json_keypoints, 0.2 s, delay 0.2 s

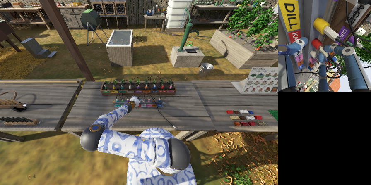R 536 156 75, 74 -32 -60, 56 -22 80, 35, tips 0 -53 147, 10 1 141, -13 -1 142. Base. Head 0 51. Camera 15 151 825, 63 0 -78, 0 -100 0
{"arm": {"points": [448.0, 194.1, 146.7, 521.0, 161.7, 53.0, 551.5, 149.8, 96.9], "thumb": [0.0, -52.7, 147.1], "index": [10.4, 0.6, 140.9], "middle": [-13.0, -0.6, 141.5]}, "base": [0.0, 0.0, 0.000], "head": [-0.005, 0.893]}

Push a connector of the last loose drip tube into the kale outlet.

{"arm": {"points": [468.7, 188.3, 169.6, 515.5, 165.4, 58.1, 553.4, 144.8, 91.6], "thumb": [0.0, -33.7, 147.1], "index": [17.3, 9.6, 146.9], "middle": [-17.0, 10.4, 146.5]}, "base": [0.0, 0.2, 0.000], "head": [-0.004, 0.893]}
